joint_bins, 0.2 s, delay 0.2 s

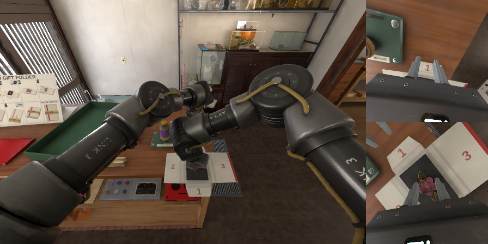R joints 106 -15 -122 95 -67 -7 35, 520 17 24, 40 -13 -91, -28 -96 1, 40. L joints 98 -13 -134 37 -65 41 -24, 666 55 42, 0 0 -100, 18 -98 0, 32. Torso joints 647. Base. Camera 135 15 555, 78 13 -62, 17 -99 0

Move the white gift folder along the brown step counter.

128 128 128 128 128 128 128 152 128 128 128 128 128 128 128 74 128 128 128 128
